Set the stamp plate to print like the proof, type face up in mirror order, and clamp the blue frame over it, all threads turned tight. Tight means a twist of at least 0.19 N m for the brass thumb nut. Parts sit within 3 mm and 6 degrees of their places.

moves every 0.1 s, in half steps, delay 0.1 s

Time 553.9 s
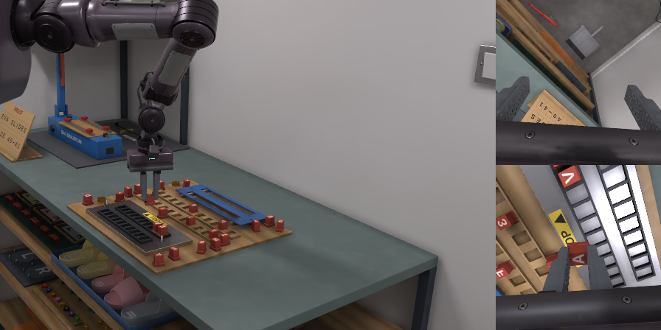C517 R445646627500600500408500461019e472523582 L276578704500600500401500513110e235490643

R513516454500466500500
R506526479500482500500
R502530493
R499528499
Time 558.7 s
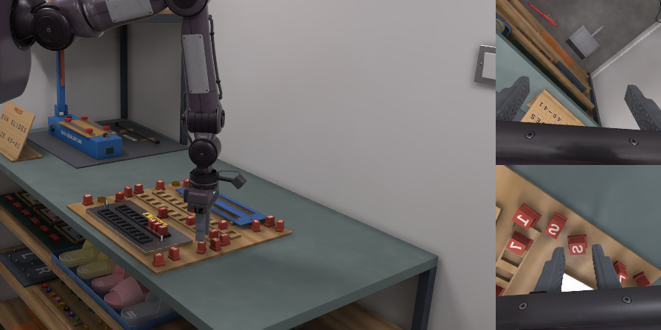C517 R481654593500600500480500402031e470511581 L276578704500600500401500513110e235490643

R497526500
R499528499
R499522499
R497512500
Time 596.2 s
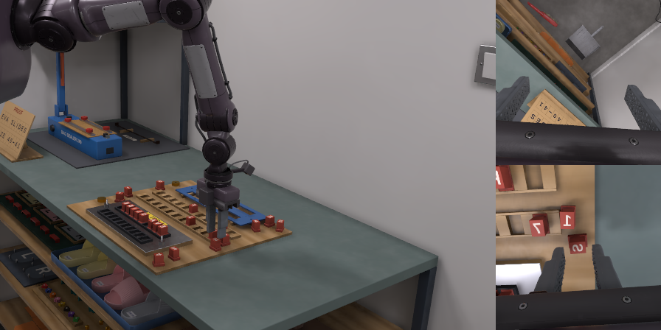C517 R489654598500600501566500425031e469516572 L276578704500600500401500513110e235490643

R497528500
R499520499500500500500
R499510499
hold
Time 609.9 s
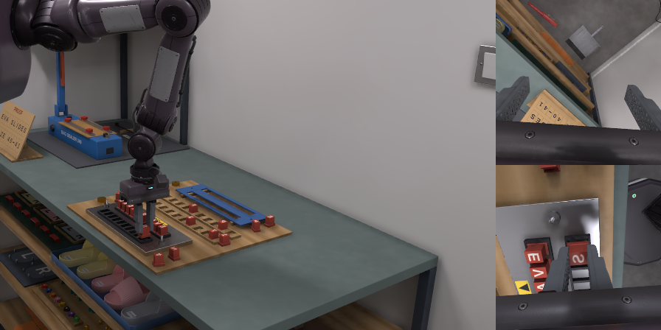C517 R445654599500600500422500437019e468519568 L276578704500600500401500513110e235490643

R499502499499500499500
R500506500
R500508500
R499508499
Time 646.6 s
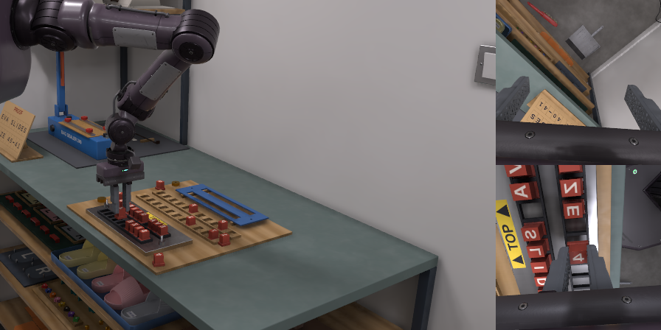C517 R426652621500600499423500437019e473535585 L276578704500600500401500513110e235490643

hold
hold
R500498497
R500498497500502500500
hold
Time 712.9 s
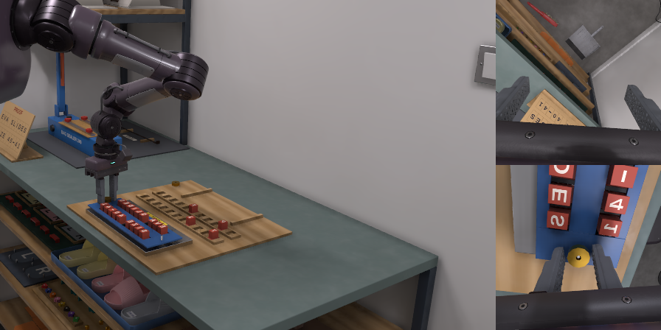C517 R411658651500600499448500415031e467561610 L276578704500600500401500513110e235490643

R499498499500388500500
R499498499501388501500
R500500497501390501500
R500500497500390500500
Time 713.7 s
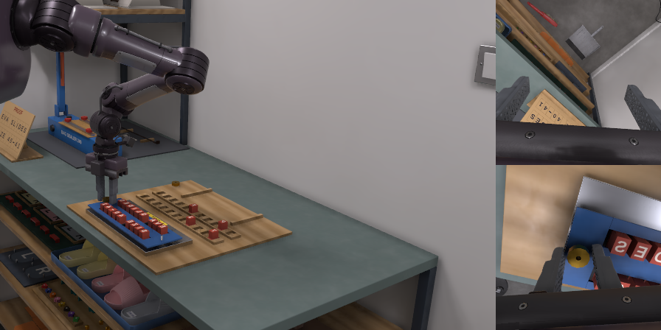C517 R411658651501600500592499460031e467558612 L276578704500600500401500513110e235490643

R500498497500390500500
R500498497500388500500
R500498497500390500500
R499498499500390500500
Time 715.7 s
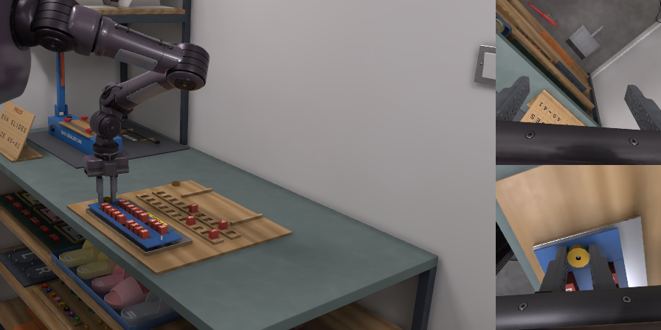C517 R411658651500600500593500536023e467556614 L276578704500600500401500513110e235490643

R499500499500610500500e499504501
R499500499500610500500
R499500499500610500500
R499500499500610500500
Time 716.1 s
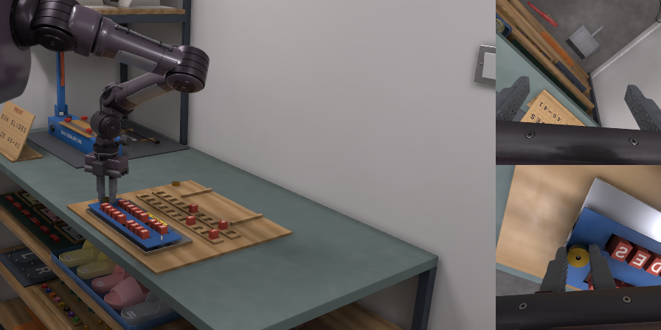C517 R411658651500600500589500454023e467557613 L276578704500600500401500513110e235490643

R499500499500610500500
R499500499500610500500
R499500499500610500500
R499500499500610500500e499504501
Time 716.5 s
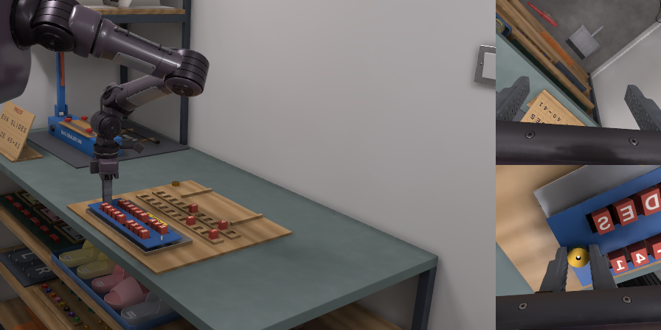C517 R411658651500600500525500403023e467559611 L276578704500600500401500513110e235490643

R499500499500610500500
R499500499500610500500
R499500499500610500500
R499500499500612500500
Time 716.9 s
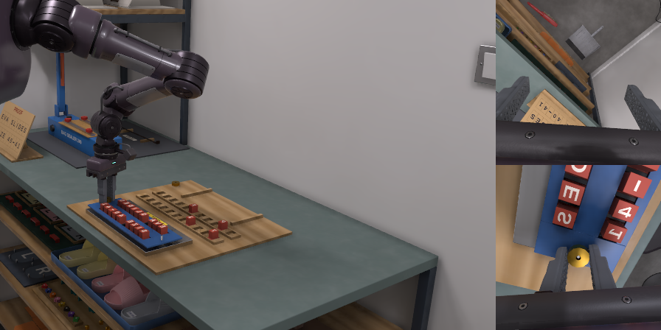C517 R411658651500600500444500417023e467560610 L276578704500600500401500513110e235490643

R499500499500612500500
R499500499500610500500
R499500499500610500500
R500500500500608500500e499504501
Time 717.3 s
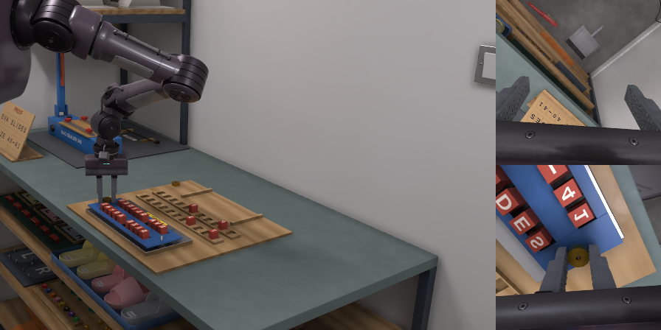C517 R411658651500600500401500488023e467562608 L276578704500600500401500513110e235490643

R500500500500594500500
R500500500500574500500
R500500500500542500500
R500500500500514500500
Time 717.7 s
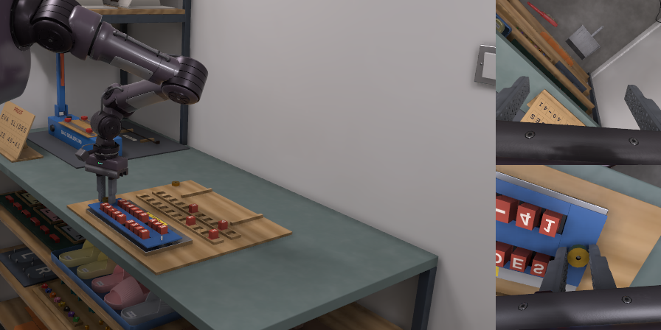C517 R411658651500600500413500550023e466563608 L276578704500600500401500513110e235490643

hold
hold
R500500500500500500510
R500500500500500500508
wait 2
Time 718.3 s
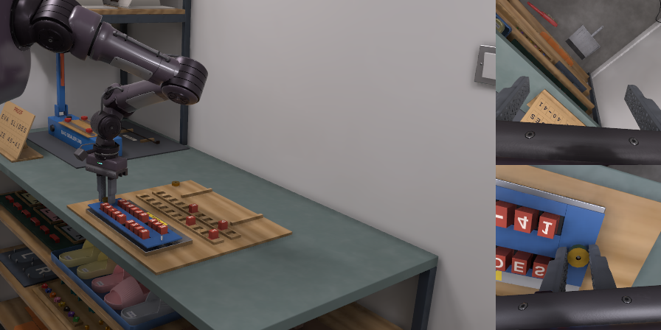C517 R411658651500600500415500552023e466563608 L276578704500600500401500513110e235490643

hold
R500500497500498500500
R499500496500482500500
R502498496500454500500
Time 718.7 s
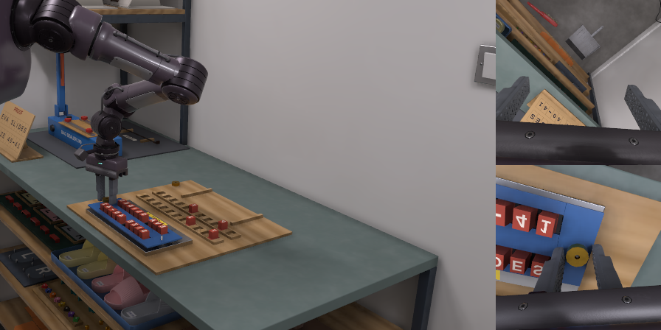C517 R411658651500600500415500552031e466563608 L276578704500600500401500513110e235490643

R500498497500426500500
R500498497500404500500
R500500500500392500500
R500500500500390500500
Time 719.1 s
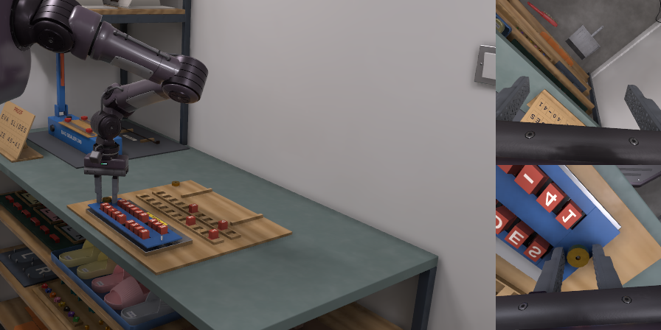C517 R411658651500600500400500491031e466562608 L276578704500600500401500513110e235490643

R500498497500390500500e502490511
R500498497500390500500
R500500497500388500500
R499500496500388500500
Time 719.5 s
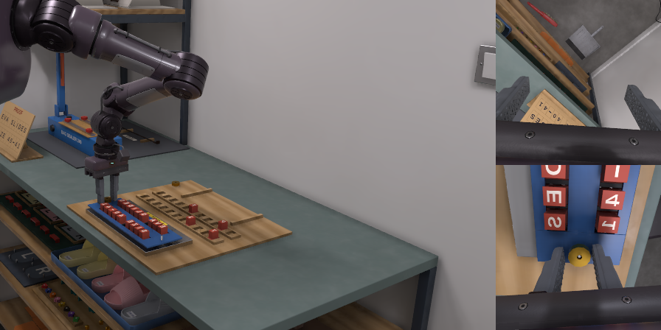C517 R411658651500600499441500419031e467560610 L276578704500600500401500513110e235490643

R500498500501390501500
R499498499501390501500
R500500497501390499500
R500500497501390499500e501490513
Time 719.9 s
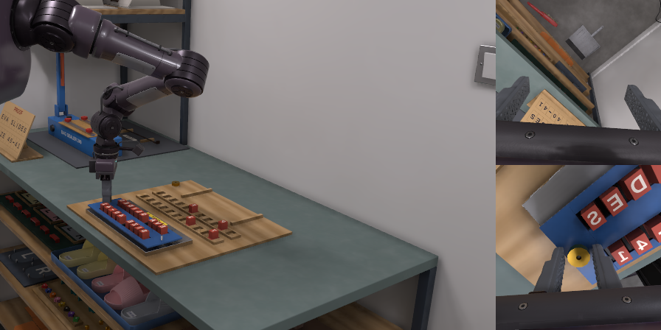C517 R411658651500600500511500401031e467559611 L276578704500600500401500513110e235490643

R499498499500390500500
R500498500500388500500
R500500497500388500500
R500500497500390500500
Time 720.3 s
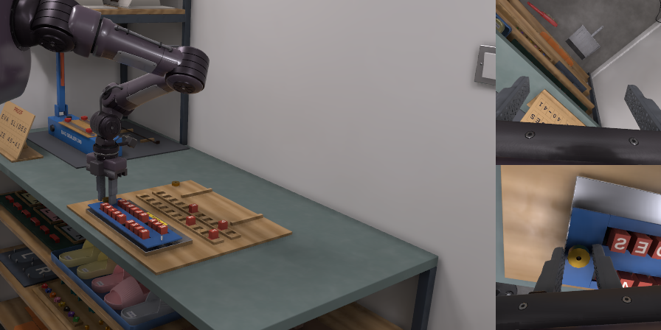C517 R411658651500600500588500452031e467557613 L276578704500600500401500513110e235490643

R499498499500390500500
R499498499500390500500
R500498500500390500500
R500500497500390500500e501488510
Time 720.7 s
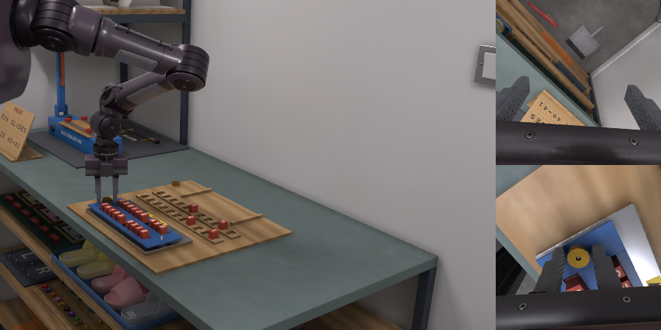C517 R411658651500600500597500524031e467556614 L276578704500600500401500513110e235490643

R500500497501388501500
R500498497500388500500
R500498497500398500500
R499500499500414500500
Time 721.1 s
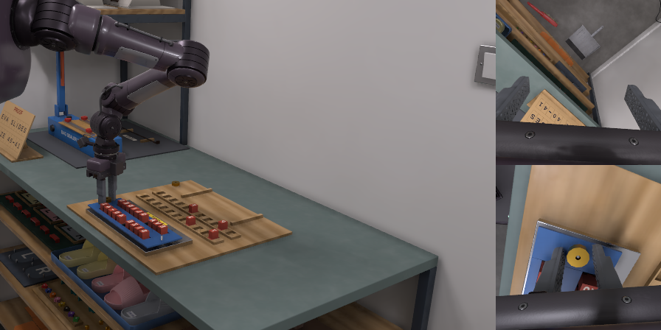C517 R411658651500600500537500593031e468554615 L276578704500600500401500513110e235490643

R500500500500442500469
R500498500500474500500
R500498497
hold
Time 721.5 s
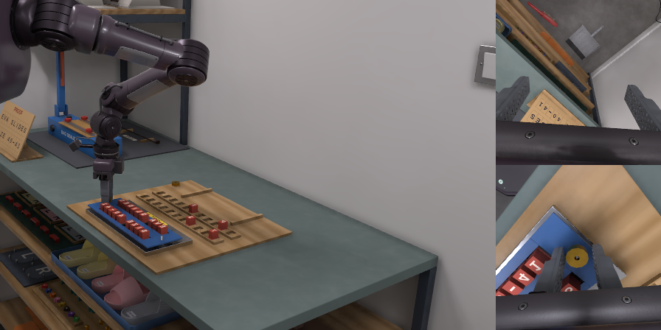C517 R411658651500600500502500600031e467553616 L276578704500600500401500513110e235490643

hold
hold
R500500500500518500500
R500500500500548500500
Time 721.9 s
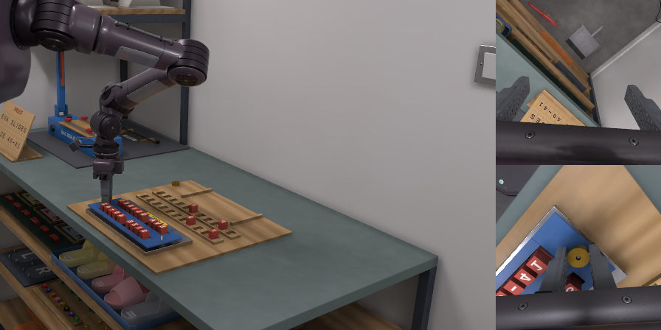C517 R411658651500600500504500600024e467553616 L276578704500600500401500513110e235490643

R500500500500576500500
R501500499500598500500
R501500499500610500500
R501500499500614500500e499504501
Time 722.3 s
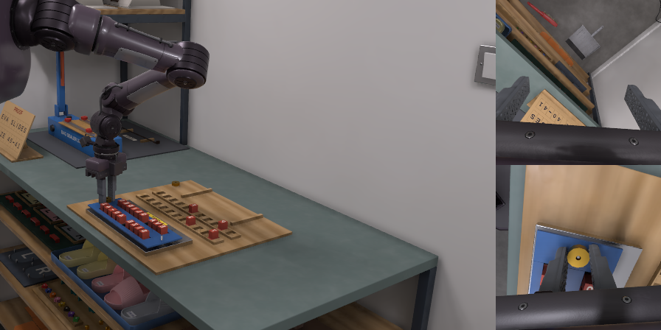C517 R411658651500600500562500578024e467555615 L276578704500600500401500513110e235490643

R501500499500614500500
R500500497500614500500
R500500497500614500500
R500500497500614500500
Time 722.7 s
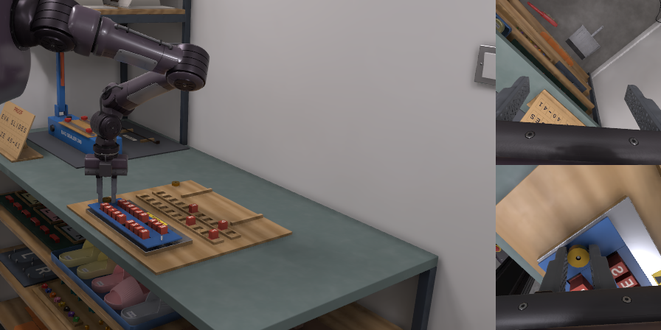C517 R411658651500600500600500503024e468556614 L276578704500600500401500513110e235490643

R499500499500614500500
R499500499500614500500
R499500499500614500500
R499500499500614500500e497504503
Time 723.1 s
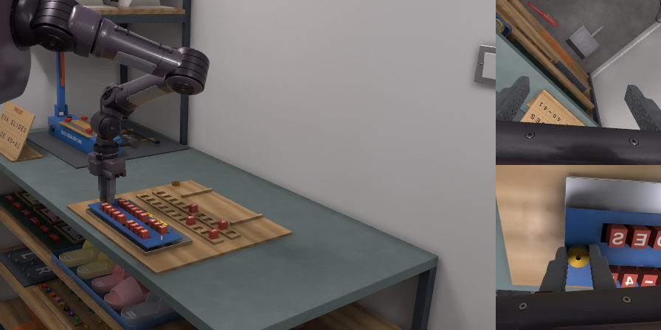C517 R411658651500600500574500432024e467558612 L276578704500600500401500513110e235490643

R499500499500614500500
R499500499500614500500
R499500499500614500500
R499500499500614500500
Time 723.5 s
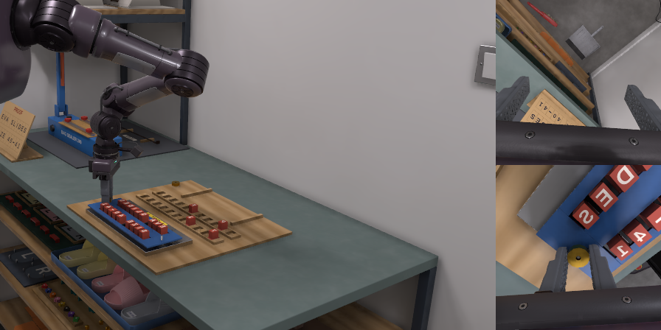C517 R411658651500600500484500401024e467559611 L276578704500600500401500513110e235490643

R499500499500614500500
R499500499499614501500
R499500499499614501500
R500500500500614500500e499506499
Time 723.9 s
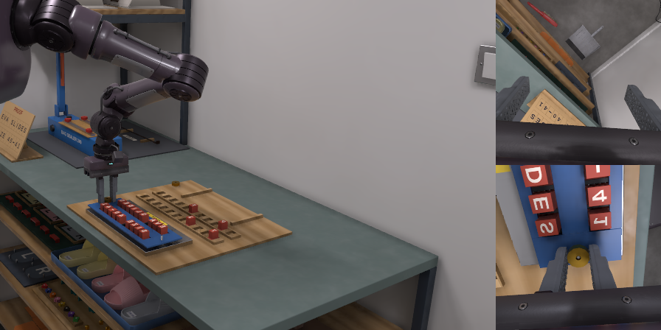C517 R411658651500600500420500440024e467561609 L276578704500600500401500513110e235490643

R500500500500614500500
R500500500500614500500
R500500500500604500500
R500500500500588500500
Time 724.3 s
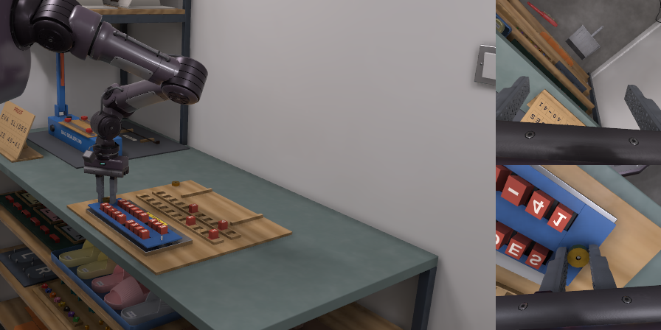C517 R411658651500600500405500532024e466563608 L276578704500600500401500513110e235490643

R500500500500560500500
R500500500500528500500
hold
hold
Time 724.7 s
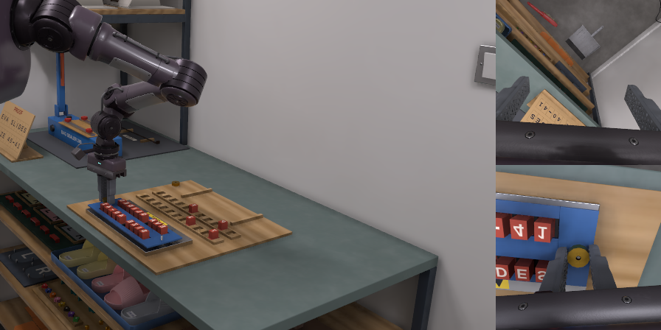C517 R411658651500600499423500564024e466564607 L276578704500600500401500513110e235490643

R500500500501500501510
R500500500500500500507
hold
hold
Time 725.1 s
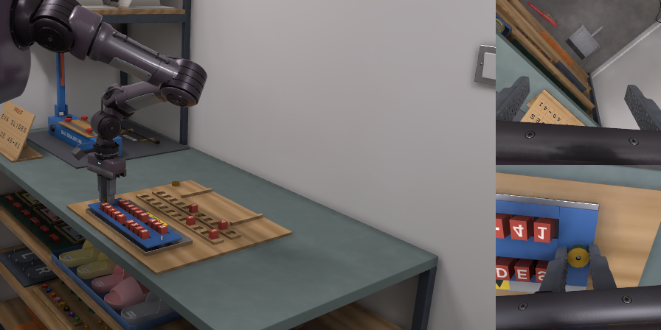C517 R411658651500600499424500564024e466564607 L276578704500600500401500513110e235490643

hold
hold
R499498496503494500500
R500498497503468500500
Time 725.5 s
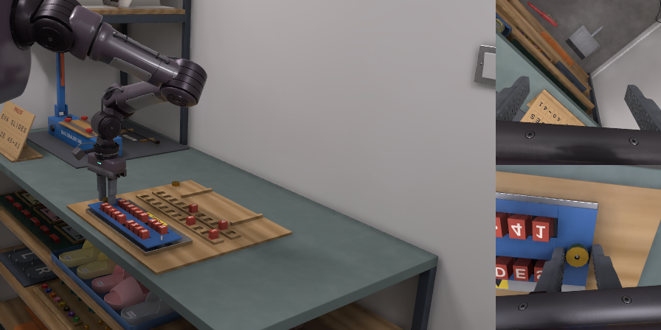C517 R411658651500600500423500564031e466564607 L276578704500600500401500513110e235490643

R502500496500438500500e501492510
R501500499500414500500
R500498500500398500500
R500498497499392499500
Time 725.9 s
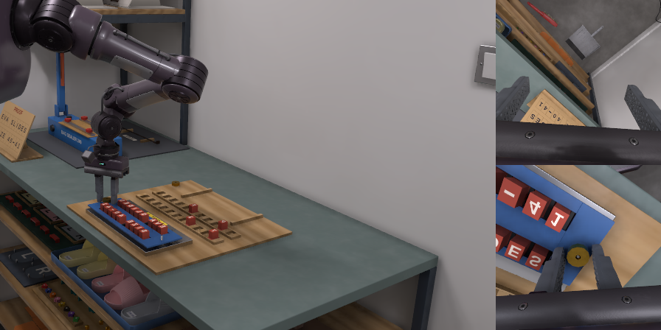C517 R411658651500600500401499517031e466562608 L276578704500600500401500513110e235490643

R500500497500390500500
R500500497500388500500
R500498497500390500500
R500498500500390500500e502490514
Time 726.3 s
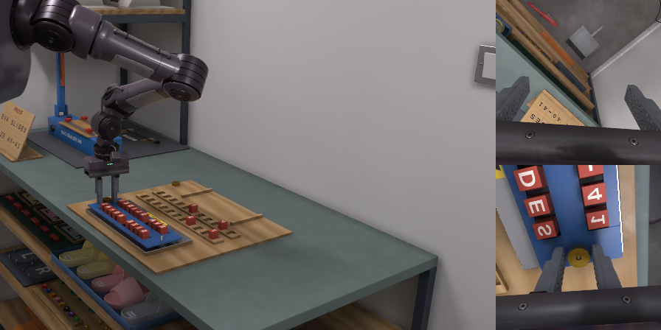C517 R411658651500600499422500437031e467561609 L276578704500600500401500513110e235490643

R500500497500388500500
R499498499500390500500
R500498497500390500500
R500500497501390501500
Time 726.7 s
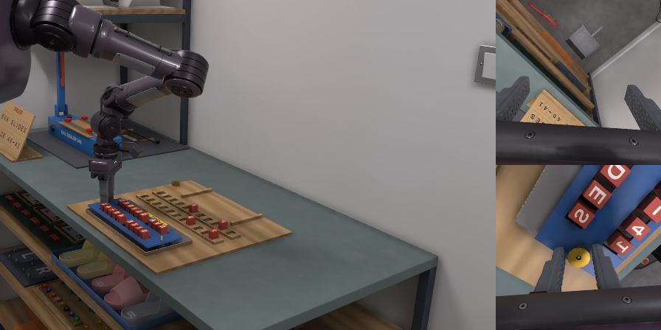C517 R411658651500600499496499400031e467559611 L276578704500600500401500513110e235490643

R500500497501388501500
R500498500501390499500
R500498500501390499500
R499500499500388500500e501490513
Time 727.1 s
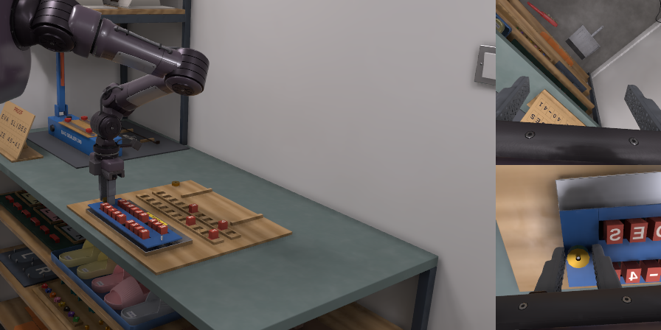C517 R411658651501600500572500431031e467558612 L276578704500600500401500513110e235490643

R500500497500390500500
R499498499500390500500
R499498496500390500500
R499498499500390500500
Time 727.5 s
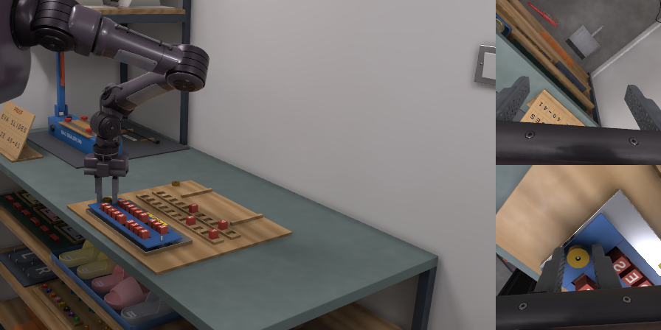C517 R411658651501600500600499498031e467556614 L276578704500600500401500513110e235490643

R500500497500390500500
R500500500500390500500
R500498497500392500500
R500498497500406500500e501490510
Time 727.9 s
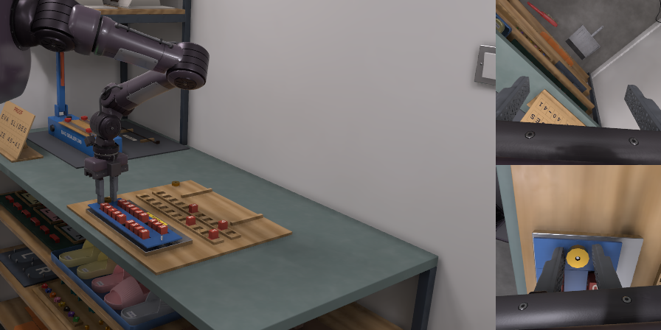C517 R411658651500600500559500580031e467555615 L276578704500600500401500513110e235490643

R500500497500426500469
R500500500500458500500
R500500497500486500500
R500498497
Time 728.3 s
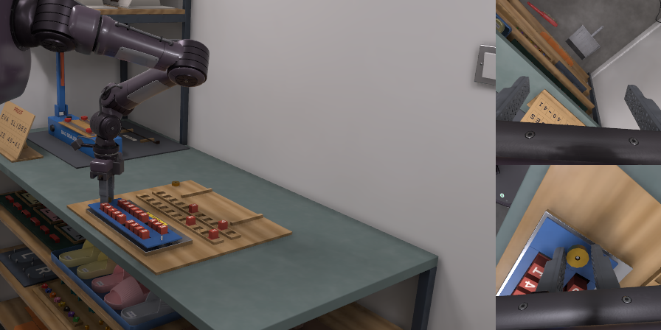C517 R411658651500600500518500598023e467554616 L276578704500600500401500513110e235490643

hold
hold
R500498500500506500500
R500498500500530500500
R500498500500560500500
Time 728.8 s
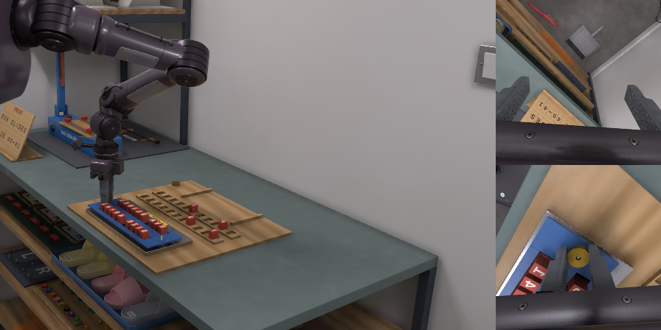C517 R411658651500600500519500598022e467554616 L276578704500600500401500513110e235490643

R500498500500584500500
R500498500500600500500
R500498500500606500500
R500498500500608500500
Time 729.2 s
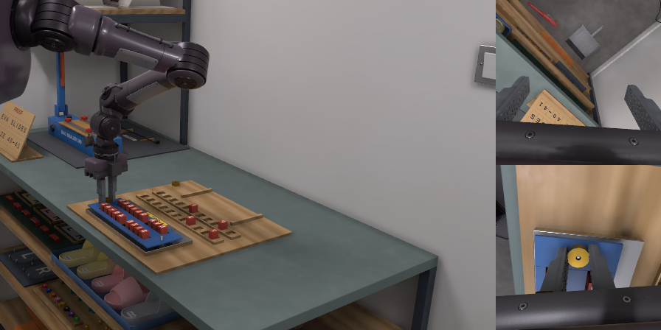C517 R411658651500600500571500570022e467555615 L276578704500600500401500513110e235490643

R500498500500608500500
R500498500500608500500e500502500
R500498500500608500500
R500498500500608500500
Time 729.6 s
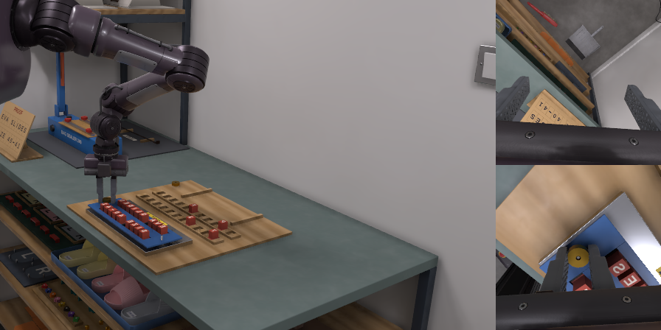C517 R411658651500600500600500505022e467557613 L276578704500600500401500513110e235490643

R500498500500608500500
R500498500500606500500
R500500500500608500500
R500500500500608500500
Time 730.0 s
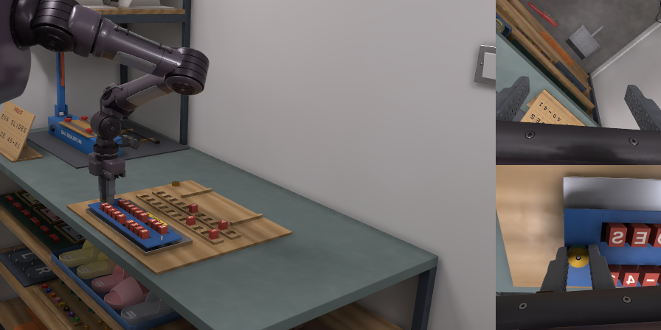C517 R411658651500600500564500423022e467558612 L276578704500600500401500513110e235490643

R500500500500608500500
R500500500500608500500e499504501
R500500500500608500500
R500500500500608500500
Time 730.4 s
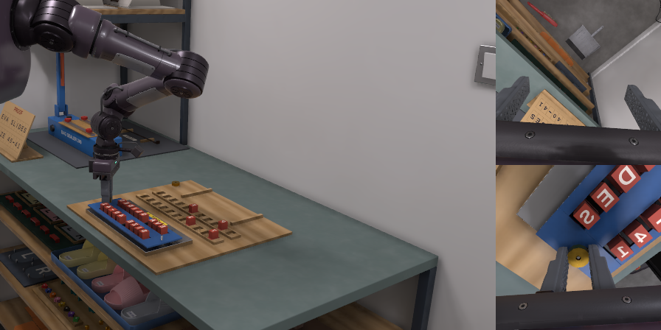C517 R411658651500600500486500401022e467559611 L276578704500600500401500513110e235490643

R500500500500608500500
R500500500500606500500
R500500500500592500500
R500500500500572500500
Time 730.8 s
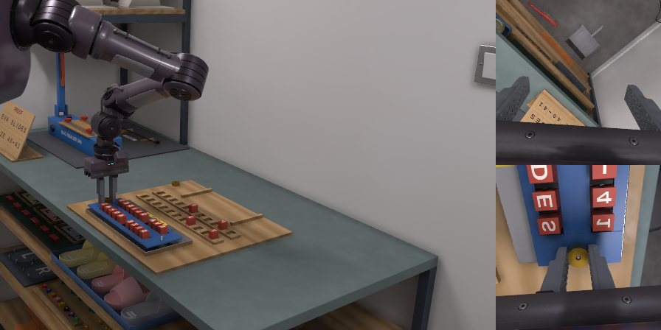C517 R411658651500600500418500442022e467561609 L276578704500600500401500513110e235490643

R500500500500542500500
hold
R501500499500504500500
hold
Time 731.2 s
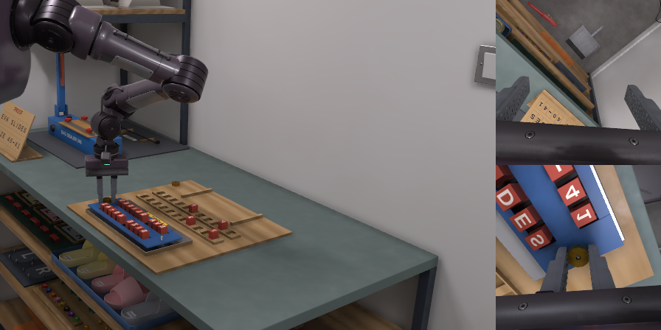C517 R411658651500600500404500472022e466562609 L276578704500600500401500513110e235490643

R501500499500502500511
hold
hold
hold
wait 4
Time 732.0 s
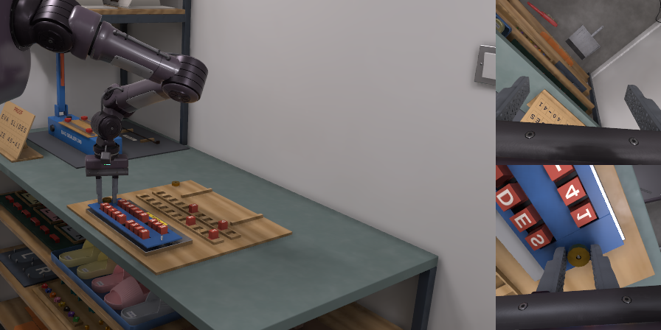C517 R411658651500600500404500473033e466562609 L276578704500600500401500513110e235490643

hold
R499498496
hold
hold
hold
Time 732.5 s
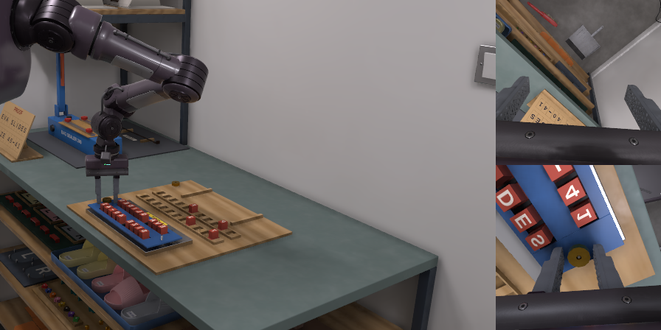C517 R411658651500600500404500473033e466562609 L276578704500600500401500513110e235490643

R499474499
R500452500500498500503
R508456512500480500500
R518470524500458500500
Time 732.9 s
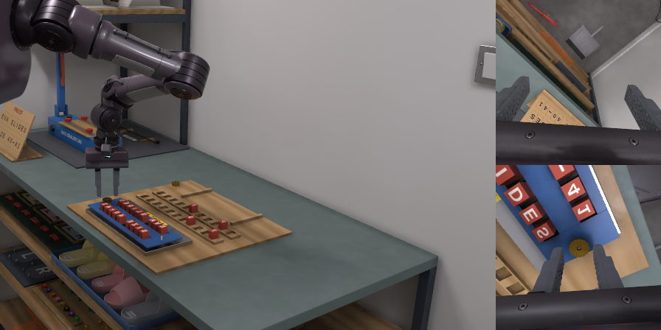C517 R411653651500600500404500473033e467560608 L276578704500600500401500513110e235490643

R537484548500430500500e500484518
R552496571500406500500e497484530
R561500587500396500500e494478545
R566500596500392500500e494466556
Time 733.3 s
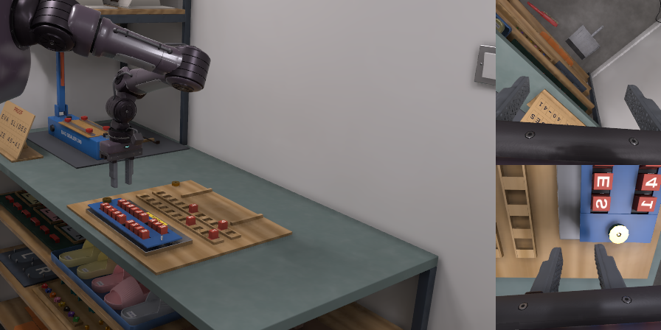C517 R421649664500600499437499422036e468556612 L276578704500600500401500513110e235490643

R569498596501394499500e489460563
R568496595501396499500e484470560
R565496592501396499500e477484558
R565498592501396499500
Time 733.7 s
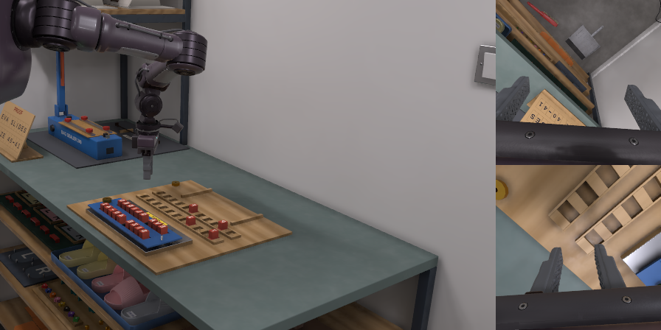C517 R436649686500600499512499401036e465549624 L276578704500600500401500513110e235490643

R564500588501396499500
R559504582501394499500
R544514562501414499500
R527524537501440499500
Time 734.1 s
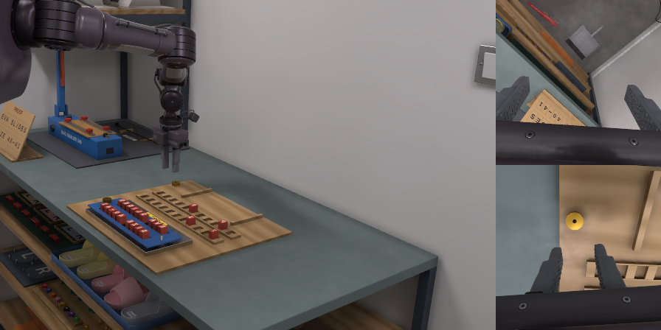C517 R450650705501600500579500438036e458547638 L276578704500600500401500513110e235490642

R513528515501466499500
R504524502
R502514496
R499506496
